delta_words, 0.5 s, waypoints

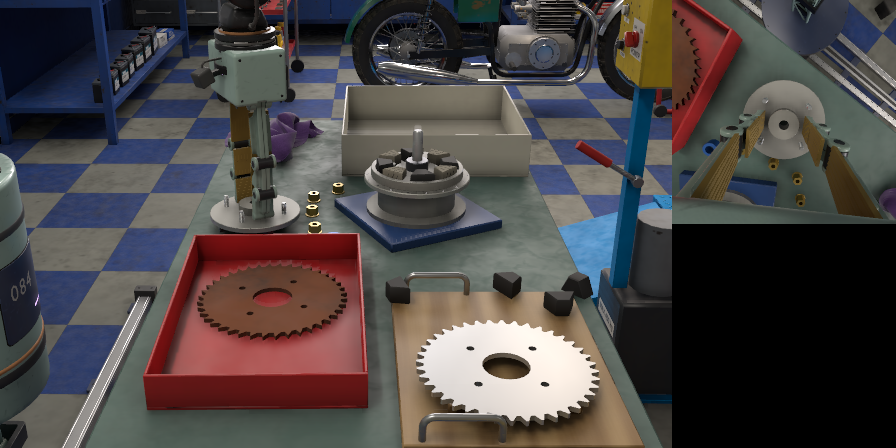R -136 510 1260, 0 100 0, -44 0 90, 66. Camera 561, 0 41 91, 100 1 0

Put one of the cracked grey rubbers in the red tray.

R right 42 up 66 away 10 tipaway 0 close 34
